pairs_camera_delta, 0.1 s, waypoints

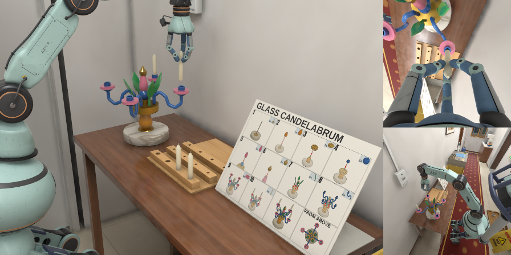R -39 -251 1527, -2 92 38, 95 -10 31, 10, tips 0 -12 147, 12 7 146, -12 7 146. Base. Camera 669, -1 -93 -38

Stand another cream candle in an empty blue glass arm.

position x=+2 y=+12 z=+3 rotation rx=-0.1 ry=-0.1 rz=+0.0 grip=-10 thumb thumb_x=+0 thumb_y=+11 thumb_z=-6 index index_x=-13 index_y=-8 index_z=-8 middle middle_x=+15 middle_y=-9 middle_z=-8 | base forward=-1 left=+0 turn_left=+0.0
